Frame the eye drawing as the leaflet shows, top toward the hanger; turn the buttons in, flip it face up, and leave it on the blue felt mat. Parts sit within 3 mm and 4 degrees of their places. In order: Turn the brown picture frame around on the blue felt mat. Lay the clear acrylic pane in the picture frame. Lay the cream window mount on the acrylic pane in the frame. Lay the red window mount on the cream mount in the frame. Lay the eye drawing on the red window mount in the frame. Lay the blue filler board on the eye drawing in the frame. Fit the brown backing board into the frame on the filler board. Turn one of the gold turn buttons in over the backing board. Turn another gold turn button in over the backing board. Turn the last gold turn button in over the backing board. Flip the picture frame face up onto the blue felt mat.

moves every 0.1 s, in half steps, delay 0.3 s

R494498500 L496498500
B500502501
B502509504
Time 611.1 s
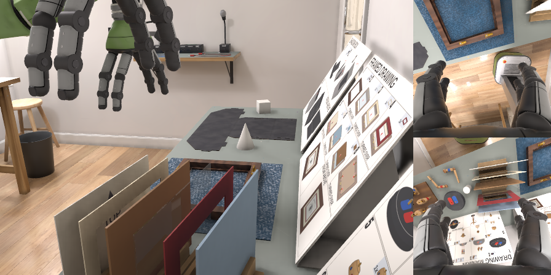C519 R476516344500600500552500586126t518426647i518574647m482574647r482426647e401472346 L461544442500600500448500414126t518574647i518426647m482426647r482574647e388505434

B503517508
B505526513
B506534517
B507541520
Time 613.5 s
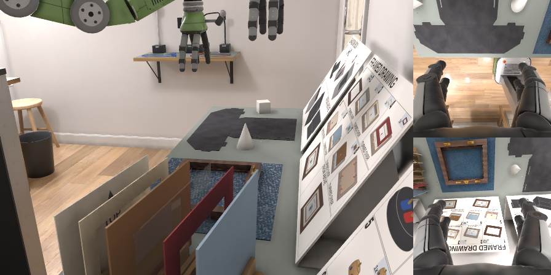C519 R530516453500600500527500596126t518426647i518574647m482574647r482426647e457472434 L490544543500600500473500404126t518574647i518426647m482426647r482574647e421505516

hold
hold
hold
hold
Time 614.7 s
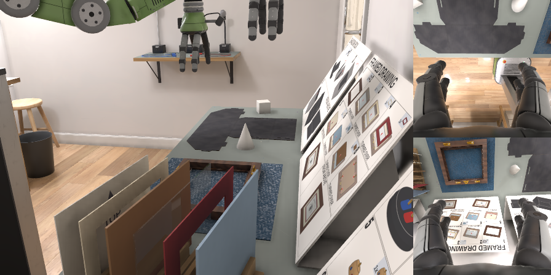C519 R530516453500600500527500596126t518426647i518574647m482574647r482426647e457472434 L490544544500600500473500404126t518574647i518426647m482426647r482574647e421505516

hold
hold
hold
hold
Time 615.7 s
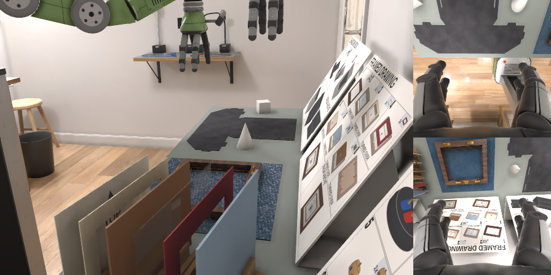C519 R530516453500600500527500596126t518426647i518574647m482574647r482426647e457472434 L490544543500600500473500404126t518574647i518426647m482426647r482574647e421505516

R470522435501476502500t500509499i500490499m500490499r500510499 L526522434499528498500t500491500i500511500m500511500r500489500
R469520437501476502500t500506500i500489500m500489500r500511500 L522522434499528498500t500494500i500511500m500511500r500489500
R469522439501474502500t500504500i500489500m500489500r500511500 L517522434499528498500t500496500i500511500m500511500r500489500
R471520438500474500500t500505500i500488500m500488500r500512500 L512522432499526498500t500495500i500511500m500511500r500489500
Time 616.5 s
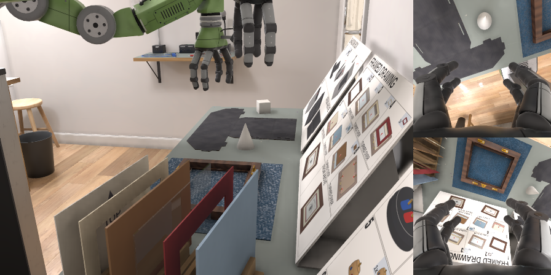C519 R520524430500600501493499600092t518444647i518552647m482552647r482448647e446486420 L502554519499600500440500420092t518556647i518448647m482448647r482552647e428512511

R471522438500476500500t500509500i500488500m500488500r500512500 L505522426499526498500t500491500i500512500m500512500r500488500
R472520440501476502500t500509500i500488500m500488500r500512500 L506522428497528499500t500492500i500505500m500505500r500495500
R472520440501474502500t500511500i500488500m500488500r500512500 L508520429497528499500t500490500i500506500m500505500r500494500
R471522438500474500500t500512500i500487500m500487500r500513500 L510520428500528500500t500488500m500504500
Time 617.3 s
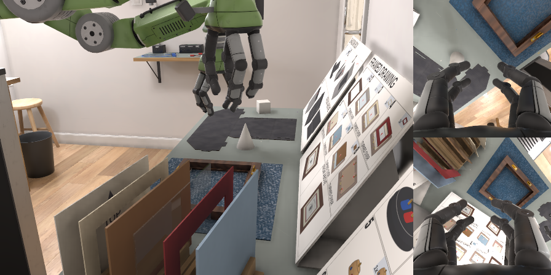C519 R508535402499600502454498589039t518468647i518522647m482522647r482478647e435494408 L505565486499600501412500453045t518533647i518471647m482471647r482529647e431516503

R474520439501476502500t500512495i500480491m500480491r500520491 L517518429497526499500t500503502i500488503m500488503r500512503
R472522440500476500500t500504500i500501500m500501500r500499500 L516522430499526498500m500491502
R472520440500476500500t500508498i500493497m500493497r500507497e478478479 L516522432499528498500e515502480
R472520440500474500500t500496502i500511504m500508503r500492503e480474478 L516526432497528499500e532498464
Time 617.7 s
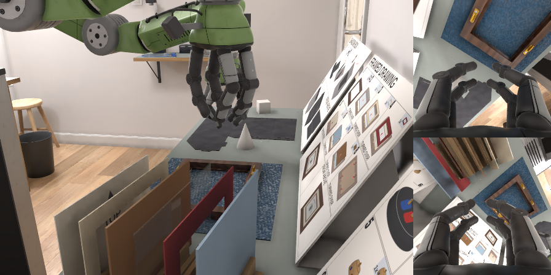C519 R503539388498600502438498579017t518481647i518515647m482515647r482485647e430496403 L509569470500600501404500471027t518525646i518482645m482482645r482518645e438517497

R470520441500474500500t500498501m500506502r500494502 L517528434498528501500
R472522440500476500500t500497502 L515530435499528498500
R475522441500476500500 L517530434499526498500
R473522442500474500500 L516532436499526498500
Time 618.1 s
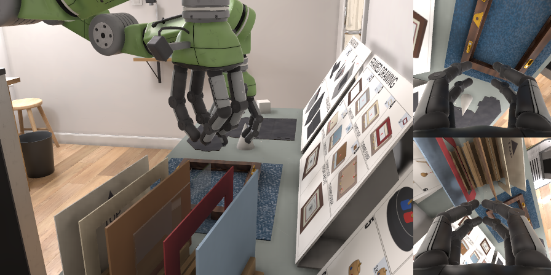C519 R498544377498600502426497568003t518488645i518507644m482508644r482492644e426494398 L513573457500600500401500489037t518527647i518474646m482474646r482526646e444516489

R473520442500474500500 L516532436497528499500
R474518446500478500500 L516530441497526499500
R483510466498486501500 L509518466498516496500
R492502491 L502506488
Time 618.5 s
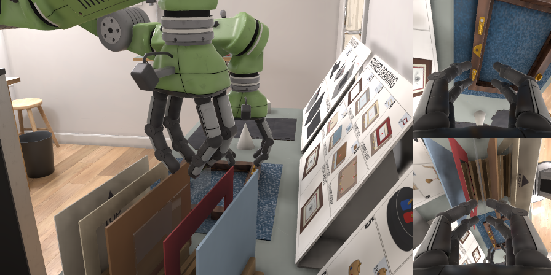C519 R492550362497600502414497550014t518485647i518515646m482514646r482486646e423495393 L517581441499600501401499512038t518527647i518473646m482473647r482527646e451513480

L497500503497500499500
hold
hold
hold
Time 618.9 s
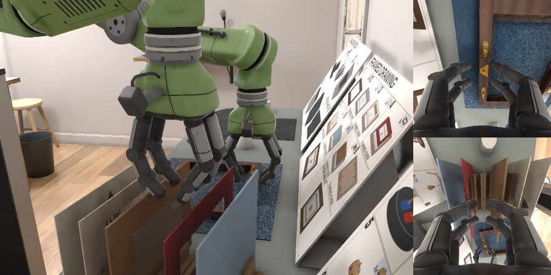C519 R488553354497600502409496540014t518485647i518515646m482515646r482485646e422496390 L519586432500600501403500524038t518527647i518473646m482473647r482527646e456509474

hold
hold
L497496503
hold
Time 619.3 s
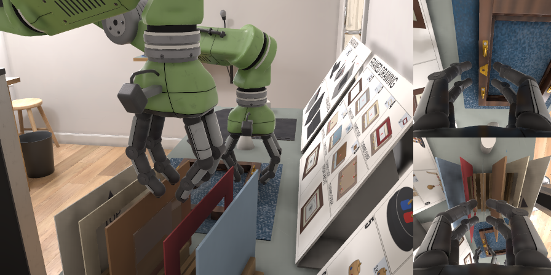C519 R488552354497600502409496540014t518485647i518515646m482515646r482485646e422496390 L519586432500600500403500524038t518527647i518473646m482473647r482527646e456509474

hold
hold
hold
L496522506
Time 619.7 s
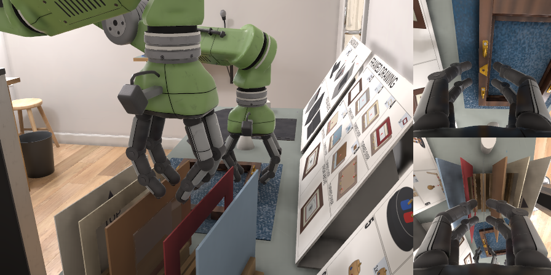C519 R488552354497600502409496540014t518485647i518515646m482515646r482485646e422496390 L519586432500600500403500524038t518527647i518473646m482473647r482527646e456509475

L493542509t500497500i500502500m500503500r500498500
L493538509t500491500i500508500m500508500r500492500
L498520505t500488500i500511500m500512500r500489500
L499508503t500488500i500512500m500512500r500488500
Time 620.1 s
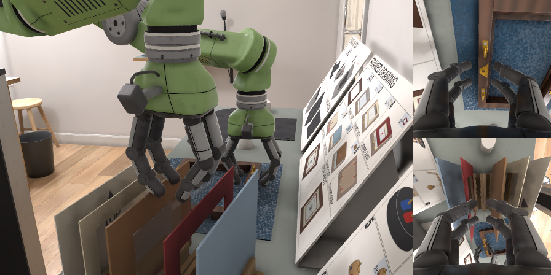C519 R488552354497600502409496540014t518485647i518515646m482515646r482485646e422496390 L519589433500600500403500524038t518527647i518473646m482473647r482527646e456509475

Lt500494500i500505500m500505500r500495500
Lt500499500i500499500m500500499r500494500
Lt500497499i500502499m500503499r500496499
Lt500486494i500519492m500520492r500482493
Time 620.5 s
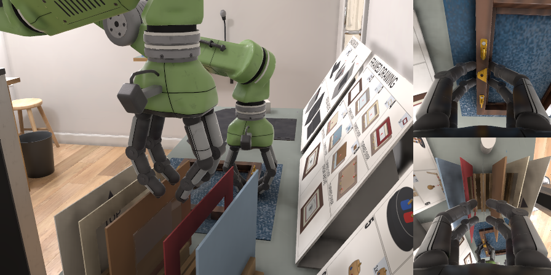C519 R488552354497600502409496540014t518485647i518515646m482515646r482485646e422496390 L519593433500600500403500524019t518517647i518482647m482482647r482520647e456510474

L498504501500502500500t500475488i500534482m500535482r500467483
L495504493500514500500t500468481i500543473m500543472r500458473
L490504482499528498500t500469482i500541474m500542473
L484504472499544498500t500470483i500541475m500541474r500459475
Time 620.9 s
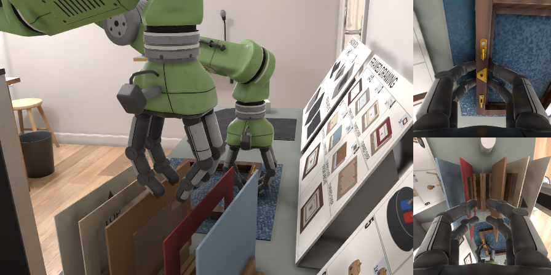C519 R488552354497600502409496540014t518485647i518515646m482515646r482485646e422496390 L519593433500600500403500524016t518515647i518483646m482483647r482518647e457510474

L476504465499556498500t500471484i500540476m500541475
L471504463499564498500
L465504465497568499500
L459504470497570499500
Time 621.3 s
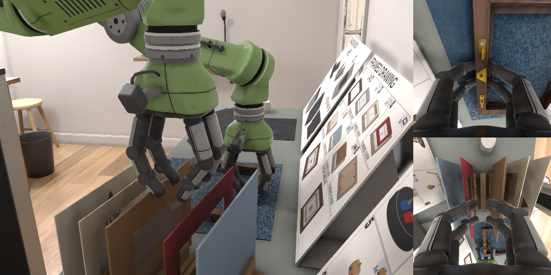C519 R488552354497600502409496540014t518485647i518515646m482515646r482485646e422496390 L517593429499600501411499546015t518514646i518483646m482484646r482518647e457508472

L456504473497570499500t500472484m500540476r500460476
L454504479497570499500
L449504483497570499500
L448504490497570499500
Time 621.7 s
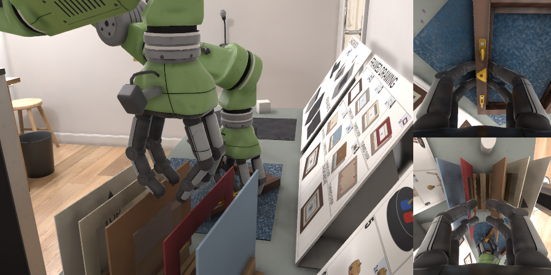C519 R488552354497600502409496540014t518485647i518515646m482515646r482485646e422496390 L510593421500600501442499582015t518514647i518483646m482484646r482518647e453509468

L447504494496570502500
L447504503496570502500
L447504508498570501500e460538524
L449504513498570501500e462538527
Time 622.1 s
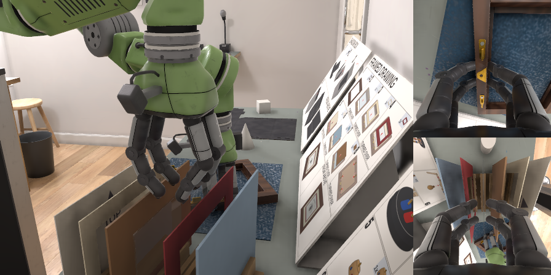C519 R488552354497600502409496540014t518485647i518515646m482515646r482485646e422496390 L500593417501600501488499599015t519514646i518483646m482484646r482518647e446515469

L451504519497572503500r500458475e463534529
L453504527497572503500
L454504531499572503500
L459504535499570503500
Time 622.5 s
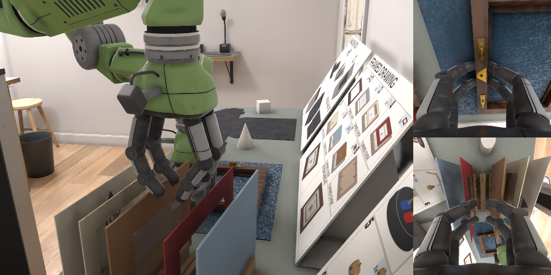C519 R488552354497600502409496540014t518485647i518515646m482515646r482485646e422496390 L490593419501600501536498593015t519514646i518483646m482485646r482519647e437522473

L462504538497570503500
L468504542498572505500
L474504546500572504500
L479504548500572504500
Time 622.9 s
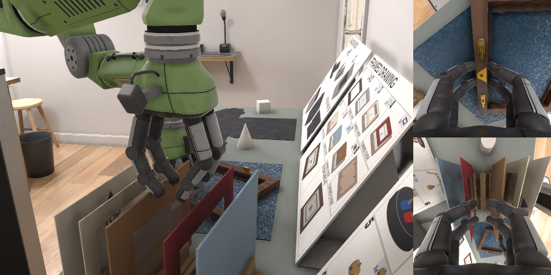C519 R488552354497600502409496540014t518485647i518515646m482515646r482485646e422496390 L481593425502600501576498565015t519514646i518483646m482485646r482519647e429528481

L485504550500572504500t499472485i500540477m500538477r500458475
L491504550502568504500
L495504548502564504500
L498504540502554504500
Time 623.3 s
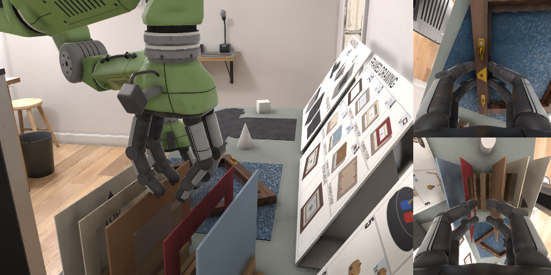C519 R488552354497600502409496540014t518485647i518515646m482515646r482485646e422496390 L477593434502600500598498521015t519514646i518483646m482485646r482519647e423532489

L500504530502540504500t499473485i500539477m500537478r500459475
L499504518502524506500i500539478
L498504510502512506500t499474486m500536479r500460476
L497504503502506504500
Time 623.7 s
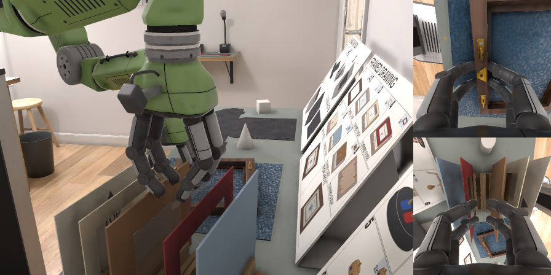C519 R488552354497600502409496540014t518485647i518515646m482515646r482485646e422496390 L477593443502600499598498481015t519514646i518483646m482485646r482519647e419534495

hold
hold
R495518504 Lt499480490i500530485m500529486r500468484
R492536506t500503500i500498500m500498500r500502500 L497506503t500493497i500511496m500510496r500488496
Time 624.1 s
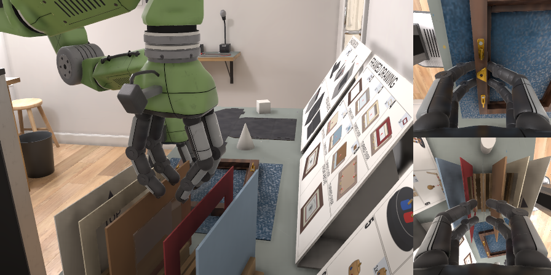C519 R488552354497600502409496540014t518485647i518515646m482515646r482485646e422496390 L477593444502600499597498475015t519514646i518483646m482485646r482519647e419535496

R492532506t500505500i500496500m500496500r500504500 Lt500501500i500500501m500499500r500501500
R497516503t500505500 Lt500502500i500499500m500499500
Rt500505500i500496500m500495500r500505500 Lt500502500i500499500m500498500r500502500
Rt500505500i500496500m500495500r500504500 Lt500503500i500498499m500498500r500503500
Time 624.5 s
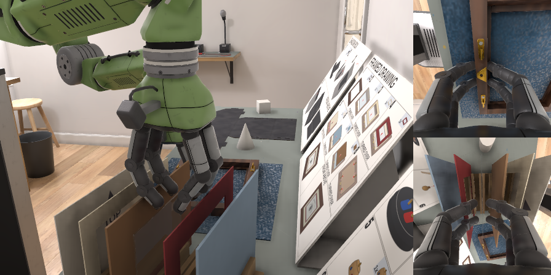C519 R487556355496600502409496540013t518485647i518515646m482514646r482486646e422498390 L477593444501600499597498475015t519514646i518483647m482485647r482519647e419535496

Rt500505500i500496500r500504500 Lt500508500i500495499m500494499r500507500
R498496501t500504500i500496500m500495500r500505500 L497502503t500515501i500489500m500489500r500514501
R498476501t500500499i500495500m500500499 L497480503t499522500i500485500m500485500r500521500
R500456504t500512494i500484492m500483491r500516492 L499452507t499515500i500489500m500487500r500517500
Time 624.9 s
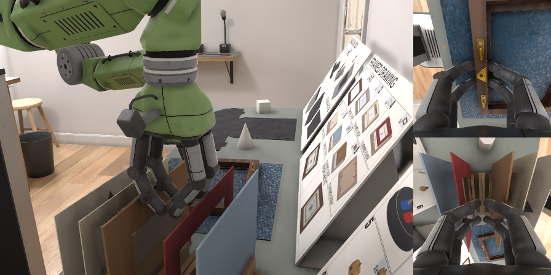C519 R487558355497600502409496540001t518492647i518510646m482509647r482491646e421500390 L477593444501600500597499474020t519516646i518480647m482482647r482520646e419535496

R507448517t500524485i500468479m500467478r500531479 L502440525t500506500r500506500
R514456538t500532478i500459467m500458467r500541466 L505444546r500498500
R530470570r500540468 L511450571t500498500
R543484599t500530479m500460469e514494518 L515454591e490500526
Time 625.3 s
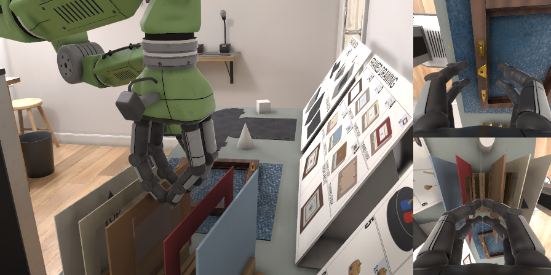C519 R488553355497600502409496540000t518494646i518507646m482507646r482494646e421498391 L477587445500600500596500474054t518537646i518466647m482467647r482539646e419534496

R548492612t500529480r500539469e526498541 L518458601
R549492614 L518460603r500499500
R549492614 L522460602503498501500
R543494610500500496500 L523462599503496501500
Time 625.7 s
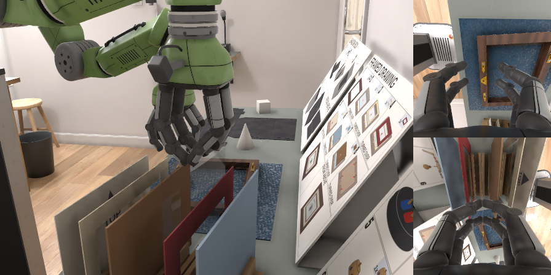C519 R495548371497600501409497540000t518495646i518506646m482506645r482495645e424495396 L480576461500600499596499474054t518535646i518465647m482465646r482536646e416533501

R527498602500496489500 L526462596502494499500
R507506591498492481500 L530462594502494499500
R479518577496488471500 L533464592502492499500
R458526564492484462500 L532466584502492499500
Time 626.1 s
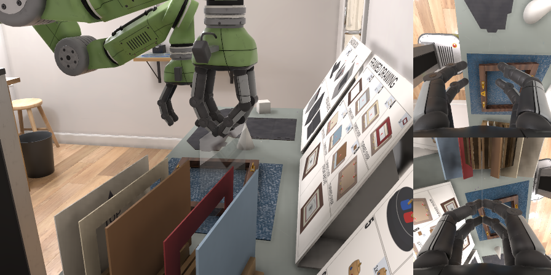C519 R505547395498600501408498540000t518495646i518506646m482506645r482495645e430495405 L485568483500600499597500476054t518535646i518465647m482465646r482535646e415530505

R445530559493480457500 L519478553502494499500
R444532557492480456500
R444534557492480456500 Le492458501
R446534556492478456500 L499498498
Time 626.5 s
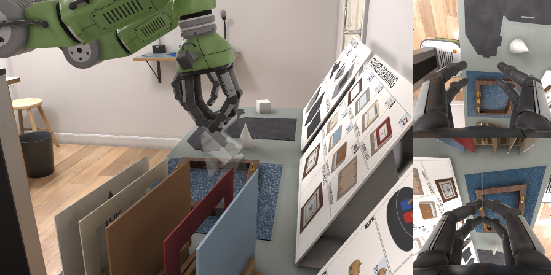C519 R501551412521598497407521530000t518495646i518506646m482506645r482495645e416507413 L492561501500600499598500481054t518535646i518465647m482465646r482535646e419526508

R445534554492478456500
R445534554492480456500
R446534556492480456500 Le489458500
R449532553493480457500 Le489458500
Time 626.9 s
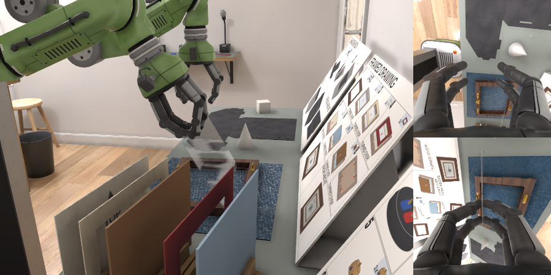C519 R490558424552585497416552513000t518495646i518506646m482506645r482495645e387521415 L492560502500600500598500481054t518535646i518465647m482465646r482535646e420525508

R467520534496486471500 Le489458500
R488508512 Le489458500
hold
L500500500
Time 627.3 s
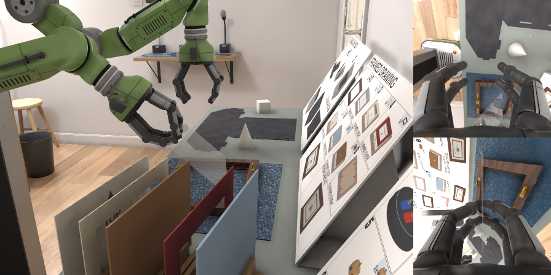C519 R480564436575566501434575499000t518495646i518506646m482506645r482495645e363526409 L492560502500600500598500481054t518535646i518465647m482465646r482535646e420525508

Le489458500
hold
R496498500
L495498498
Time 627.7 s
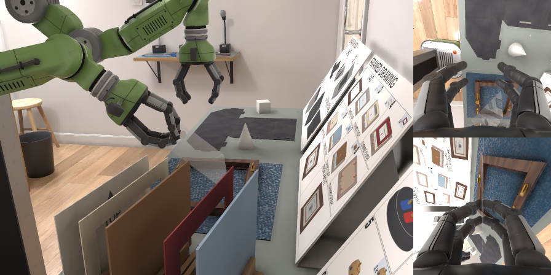C519 R480564436577564502436577498000t518495646i518506646m482506645r482495645e360527407 L492561502500600500598500481054t518535646i518465647m482465646r482535646e420525508

Rm500461470r500539468 Le487458501
Le489458500
Le489458500
Le489458500
hold
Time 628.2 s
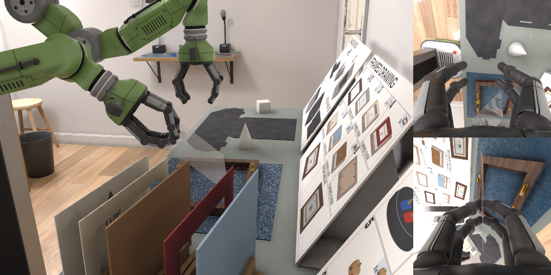C519 R479564436577564502436577498000t518495646i518506646m482506645r482495645e360527407 L492560502500600500598500481054t518535646i518465647m482465646r482535646e420525508

hold
R504516500501500497500
R513530499500500496500
R514530496
R513524499499502498500
R517520508499512498500
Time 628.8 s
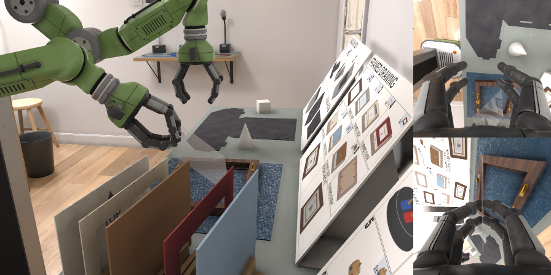C519 R480567436577564502436577499000t518495646i518506646m482506645r482495645e360527407 L492560502500600500598500481054t518535646i518465647m482465646r482535646e420525508

R523514518500522500500t500523486i500467477m500468480r500532478
R525508522500524500500t500508496i500487494m500488495r500512494
R524500520500522500500t500499500i500501500m500500501r500499500
R521492513501516506500t500499500m500501500r500499500
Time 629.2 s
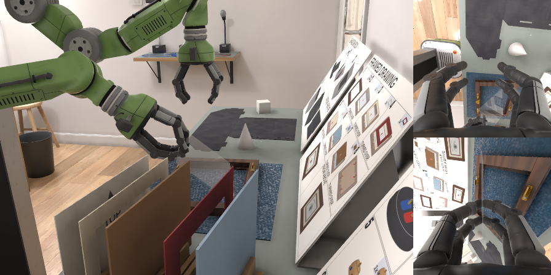C519 R484571436578563499437578501000t518495646i518506646m482506645r482495645e363529408 L492560502500600500598500481054t518535646i518465647m482465646r482535646e420525508

R519486503501510513500t500499500i500501500m500502500r500499500
R521478498504504520500t500498499i500501499m500502499r500499499
R523474497505500526500t500494500i500505500m500505500r500495500
R508474499505500522500t500491500i500509500m500509500r500491500
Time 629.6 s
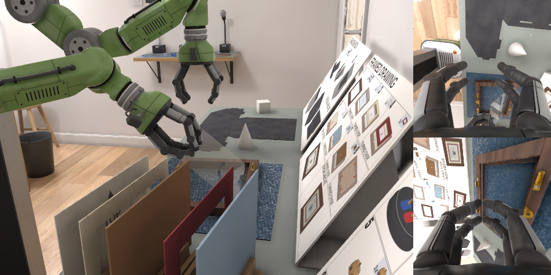C519 R489572440576564487437577511000t518493646i518508646m482508646r482492646e374531412 L492561502500600500598500481054t518535646i518465647m482465646r482535646e420525508

R486484502503500512500 L500500500
R469510505501500508500i500505500
R464534507501500508500i500501500
R464552507501500508500
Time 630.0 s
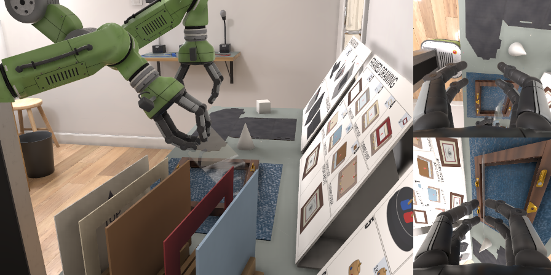C519 R492567440564576488425565514013t518486646i518515646m482515646r482487646e382528416 L492561502500600500598500481054t518535646i518465647m482465646r482535646e420525508

R467560505501500508500
R476558504501500508500m500499500
R484550503502500506500
R487538501502500504500
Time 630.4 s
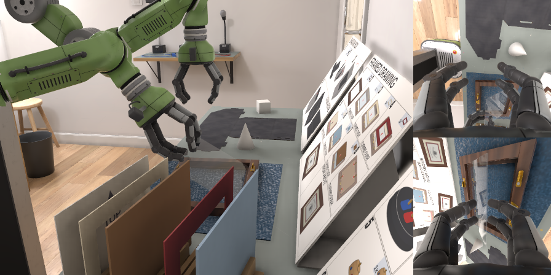C519 R485576441559580489422561515018t518483646i518518646m482518646r482483646e379529415 L492561502500600500598500481054t518535646i518465647m482465646r482535646e420525508

R489526500502500504500
R490512502502500504500
R489504500501500506500
R487500501501500508500
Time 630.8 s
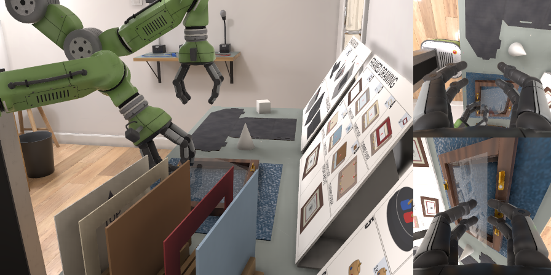C519 R482586442556582489419557515018t518483646i518518646m482518646r482483646e378530414 L492561502500600500598500481054t518535646i518465647m482465646r482535646e420525508

R487498501501500508500m500501501
hold
hold
hold
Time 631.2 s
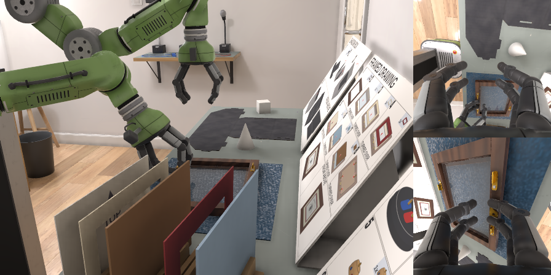C519 R480587442552585490417553516018t518483646i518517646m482516646r482483646e378530414 L492561502500600500598500481054t518535646i518465647m482465646r482535646e420525508

R506464463504506514500i500499500m500499500
R516430426509512526500t500505498i500491497m500491497r500508497
R521414412512514532500t500513495i500480492m500480491r500519492
R520416411511514535500t500520491i500472486m500471485r500528486
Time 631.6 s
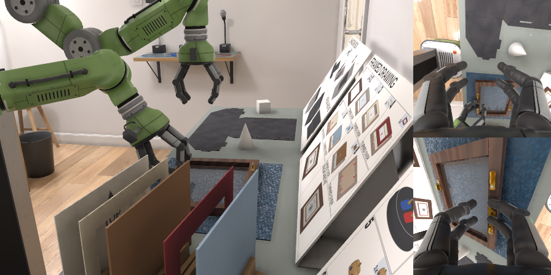C519 R479586441550586490415551516018t518483646i518517646m482517647r482483646e378530414 L492561502500600500598500481054t518535646i518465647m482465646r482535646e420525508

R520414411509514535500t500497502i500503502m500503502r500497502
R520414411508514534500i500511505m500510505r500491505
R513422409509512531500t500492503i500512505m500511504r500491504
R506430408508510529500m500507502
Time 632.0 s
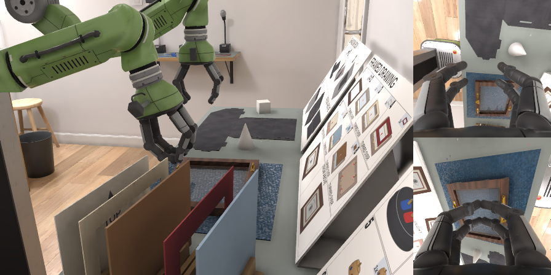C519 R483569423527596494408528529000t518493643i518504641m482505642r482494642e388524416 L492561502500600500598500481054t518535646i518465647m482465646r482535646e420525508

R496444406506510524500t500499501i500503501e556434469 Le502502499
R489458404503508518500
R478474403504506514500
R469486402501504508500
